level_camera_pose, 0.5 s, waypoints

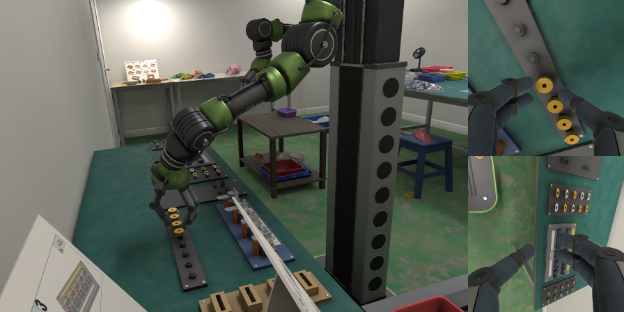R 51 201 1296, -42 88 -22, -78 -48 -40, 26, tips 0 -22 145, 12 21 147, -12 21 147. L -161 401 746, 2 100 -1, -98 2 22, 30, tips 0 24 145, 12 -23 147, -12 -23 146. Base. Camera 450, -2 31 95, 100 6 0
R513550574458588478422452460026t500500500i500500500m500500500 L460600436502600499402502522030t500500500i500500500m500500500 B500500500

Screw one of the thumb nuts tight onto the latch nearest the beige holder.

L460606437502600500402502522030
